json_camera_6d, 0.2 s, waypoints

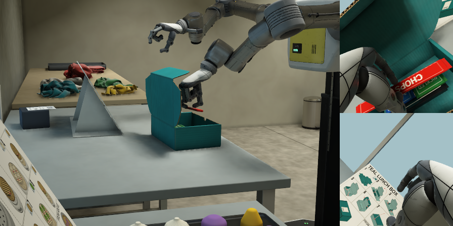R -60 -287 1979, -53 85 -6, -68 -46 -57, 35, tips 14 16 125, 16 86 127, 7 47 80, -10 43 71. L 75 -19 1678, 0 98 17, 94 -6 34, 8, tips 17 -34 122, 18 -68 123, 7 -48 68, -11 -47 60. Base. Camera 1182, 0 -98 -18
{"right": {"position": [-0.060, -0.287, 1.979], "rotation": [0.514, 0.264, -0.816, -0.675, -0.463, -0.575], "gripper": 0.035, "thumb": [0.014, 0.016, 0.125], "index": [0.016, 0.086, 0.127], "middle": [0.007, 0.047, 0.080], "ring": [-0.010, 0.043, 0.071]}, "left": {"position": [0.075, -0.019, 1.678], "rotation": [-0.349, -0.162, 0.923, 0.937, -0.064, 0.343], "gripper": 0.008, "thumb": [0.017, -0.034, 0.122], "index": [0.018, -0.068, 0.123], "middle": [0.007, -0.048, 0.068], "ring": [-0.011, -0.047, 0.060]}, "base": [0.000, 0.000, 0.000]}

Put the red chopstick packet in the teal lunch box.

{"right": {"position": [-0.060, -0.287, 1.979], "rotation": [0.514, 0.264, -0.816, -0.675, -0.463, -0.575], "gripper": 0.035, "thumb": [0.013, 0.015, 0.125], "index": [0.016, 0.086, 0.127], "middle": [0.007, 0.047, 0.080], "ring": [-0.010, 0.043, 0.071]}, "left": {"position": [0.067, -0.001, 1.677], "rotation": [-0.349, -0.162, 0.923, 0.937, -0.064, 0.344], "gripper": 0.000, "thumb": [0.018, -0.045, 0.118], "index": [0.019, -0.058, 0.119], "middle": [0.007, -0.048, 0.069], "ring": [-0.011, -0.046, 0.060]}, "base": [0.000, 0.000, 0.000]}
